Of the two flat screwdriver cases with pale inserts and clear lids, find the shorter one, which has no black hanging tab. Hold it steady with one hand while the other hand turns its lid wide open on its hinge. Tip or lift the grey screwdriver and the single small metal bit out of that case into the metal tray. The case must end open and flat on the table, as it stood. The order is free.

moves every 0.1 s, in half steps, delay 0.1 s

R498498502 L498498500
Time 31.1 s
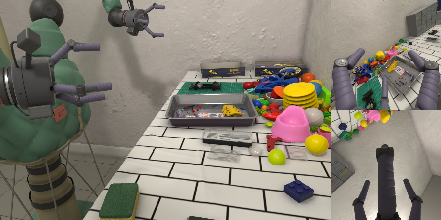C523 R467529364592507538462496593102e381442349 L490515499575507434434491425102e416428541

R501500508498492506500 L509502489500500504500
R507506519495478514496 L526512472501502510500
R516516533488462527500 L550524448501504518500
R525526546481448541493 L572534425502506526500
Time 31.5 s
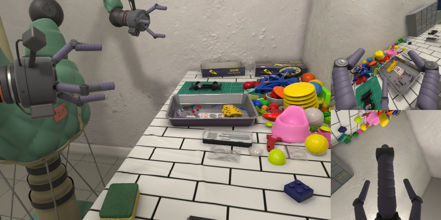C523 R468530366588514546454495589098e382441350 L494517495574510433434488426102e419429540

R532534559466444552500 L587542408502506532500
R535540565451444559500 L598548397503508536500
R541546573434450555500 L600552391503508538500
R548550578422458548495 L603552389503508540500
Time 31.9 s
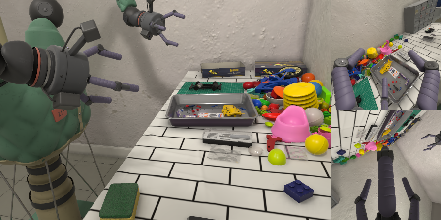C523 R473537377561549562430496571095e389435356 L510525479567524430434477429102e431432535

R560554587411468531500 L603552387503506540500
R571558594407476511497 L605552388505506540500
R573554594414482494500 L594548397503506534500
R566546583431486483500 L577540414504504528500
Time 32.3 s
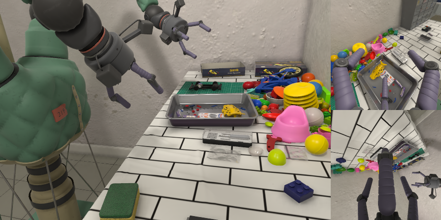C523 R484547392544582538419519555087e400430368 L527534461557540428438463431102e446438526

R555536570448490478500 L562532428502504524500
R545534562458492477497 L553528436502504520500
R544536559460492475500 L553528436502504520500
R549540562460492471500 L553532434502504520500
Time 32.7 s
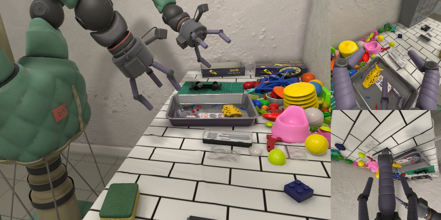C523 R493553403553583517420543542084e407434378 L537540450549547427441456432102e456443519

R553542564460492469500 L555536432502504522500
R563552569459494463500 L556544422502504522500
R577566574455496453500e582604582 L561558406502504524500
R585582567454500444495 L552574396502504522500
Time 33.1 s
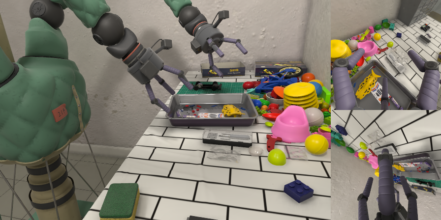C523 R504561414569573501430566526084e414447391 L547547438540554426445449433102e466452510

R587590547456504441500 L534586396501502518500
R575588522462510445494 L511584411
R556576502472512452500 L495570427
R535556493481512464500 L490550451
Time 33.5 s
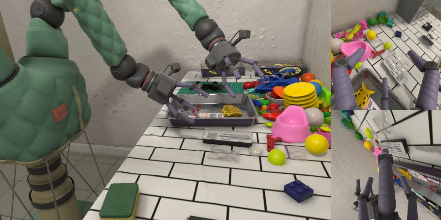C523 R518575420587547485454588511078e429470403 L551561422535557426449445434102e474465499

R517534491490508479500 L490526473
L493510489
hold
hold
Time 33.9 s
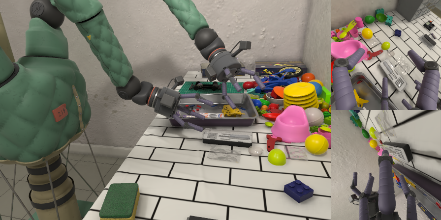C523 R520579420590538480463593508078e432479405 L550565419535557426449445434102e475468496

hold
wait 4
R498496498
R496494498 L496494498
hold
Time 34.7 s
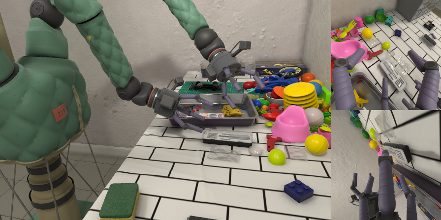C523 R520579419590538480463593508078e432479405 L551565419535557426449445434102e475468496

hold
L496494500
hold
hold
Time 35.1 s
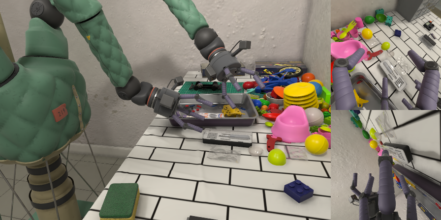C523 R520579419590538480463593508078e432479405 L550564419535557426449445434102e474468496

hold
R504502498498504496500 L496500496500506500500
R514512497497508492500 L494502494500510500500
R524524496497512488500 L493506489500518500500
R533532494495512484500 L491508487500524500500
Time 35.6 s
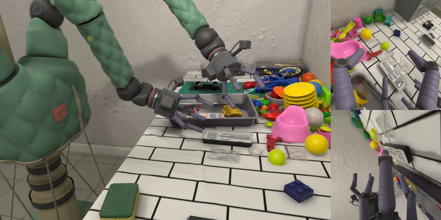C523 R522580419591536477465593508078e434483407 L550564418533557425447445435102e475469496

R529536492495510484500 L491510485500528500500
R525538492495508484500 L489510483500530500500
R519534493495504486500 L489512483500530500500
R510530495497502488484 L487512483500532500500
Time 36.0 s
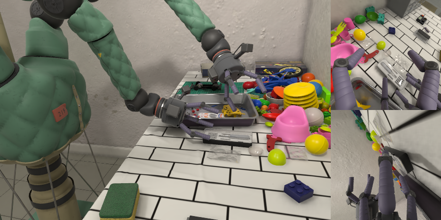C523 R527587418592527471474596508078e437495409 L549567416521557421438445444102e477475494

R502524498 L489512485500532500500
R494518500 L487512485500532500500
R494510502 L489510487500530500500
R494506502500500500460 L489510487500526500500
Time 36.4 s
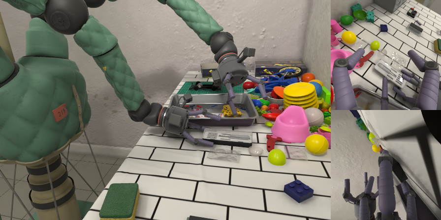C523 R528591418593523471478597507067e437501410 L548569413506557418429445456102e479483492

R496502500500500500460 L491508489500522500500
R498498500500500500460 L493506489500518500500
R498498500500500500460
R498498500500500500460 L496498496
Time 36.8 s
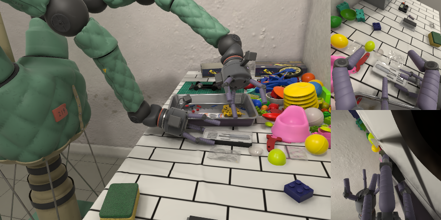C523 R527592418593523470479597507056e437501410 L547571412496557418424445465102e480489489

hold
hold
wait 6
R496494496 L498510500
R495490492 L496524500
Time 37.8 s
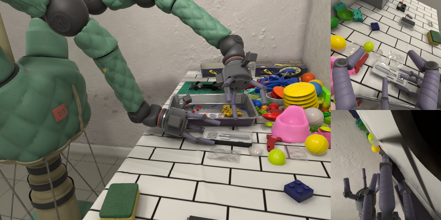C523 R527592418593523470479597507056e437501410 L547571411495557418423445466102e480489489

R493492485 L494540498
R495494486 L492550493
R495496488 L492550493
R496498494 L492548493
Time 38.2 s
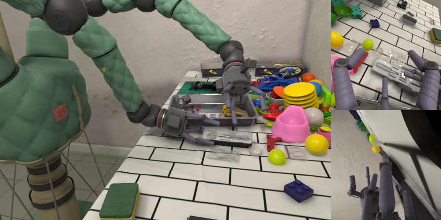C523 R527591416593523471478597507056e437500408 L546578411495557418423445467102e481496488

R496500498500500500500 L490538495
R496502500500500502500 L488528497
R496504500502500504500 L482516499
R496508500 L476506500
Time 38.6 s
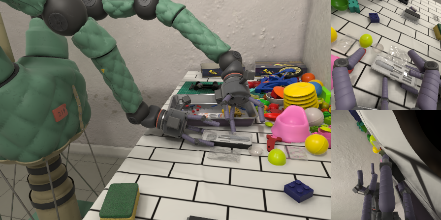C523 R526592415593523470478597507056e437500408 L545584410495557418424445466102e481500487

R496510502502500506500 L472500500
R494512502 L474496498
R494512502503500508500 L482496495
L488492495
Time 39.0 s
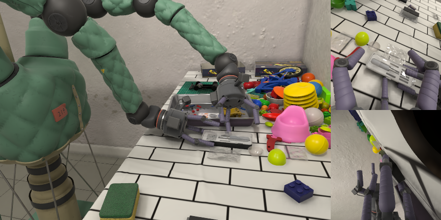C523 R526592415593523470478597507056e437501408 L541585410495557418423445466102e481496488

L492484493
L493476491
L493470491
R494512504502498504500 L495466492
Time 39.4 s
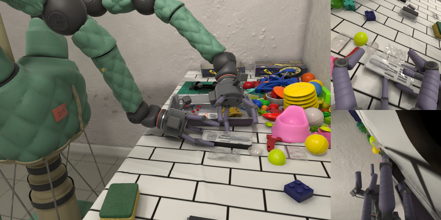C523 R526592415592524470477597507056e437500408 L541584410495558418423446466102e480494488

R496508504 L495472492
R496506502502498502500 L496476494
R496502502500498500500 L497478492
R498498502500498498500 L497478492
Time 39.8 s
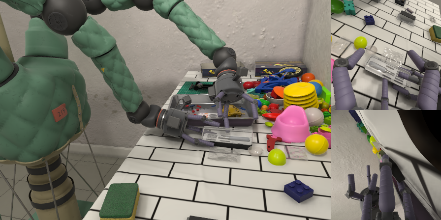C523 R526592415592524470477597507056e437500408 L540580409495557418423445466102e480491488

L496484494
hold
hold
hold
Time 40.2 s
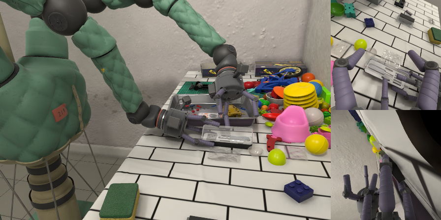C523 R526592415593523470478597507056e437500408 L540578408495557418424445466102e480489488

hold
hold
L498496500
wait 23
L503482518
L509468537
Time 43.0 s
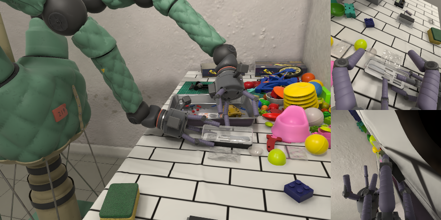C523 R526592415593523471478597507056e437500408 L540577408495557418424445466102e480489488

R498496500 L519442562
R498492500500500498500 L522422576
R498476500 L525408588
R498454500 L529400596
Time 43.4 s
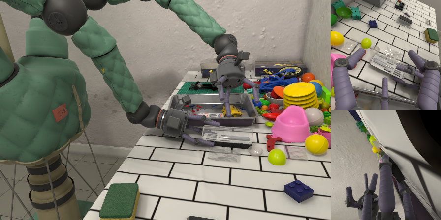C523 R526591415593523471478597507056e437500408 L544567419495557418423445466102e479481495

R496426504500498500500 L532408607
R491412511500496502500 L535422615
R479414537500486504500 L535442615
R465430562501476508500 L534456611
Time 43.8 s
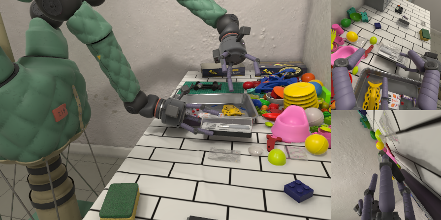C523 R525579417593524473477597506056e435488407 L549554437495557418423445466102e478475505

R451456587501466512500 L529470594
R444474598503462514500 L520480574
R440490606503458514500 L513486545
R442498602497460516500
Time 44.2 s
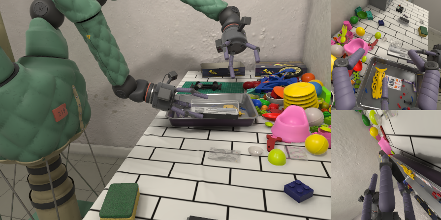C523 R517574432595531492469595502056e430477409 L554550451495557418424445466102e478477511

R458508579465466517500
R476514552426472518500
R494516530398474518500
R498512522386474517500
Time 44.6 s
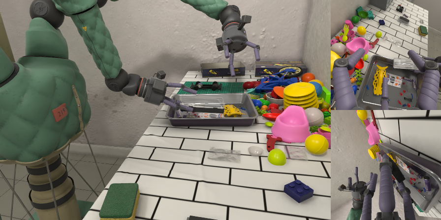C523 R512576443592540497462586467056e430474415 L554550452495557418424445466102e478477511

R499506516386472519500
R495504514390468520500
R495498510396466520500
R493494508402466521500
